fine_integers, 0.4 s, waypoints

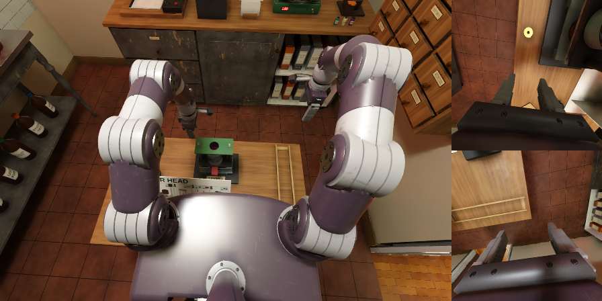R 523 -283 312, 0 0 -100, 100 0 0, 83. L 497 181 153, -1 0 -100, -100 5 1, 48. Base. Head 3 63. Camera 7 3 934, 45 2 -89, 5 -100 0
52292,-28316,31229,-22166,-22258,-31,8338,49748,18107,15287,21664,-22729,-120,4791,0,0,0,514,10988

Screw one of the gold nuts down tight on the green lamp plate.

52313,-28351,31207,-22154,-22245,-11,8338,50518,8634,5495,21655,-22745,29,4791,-3,-2,0,499,10973
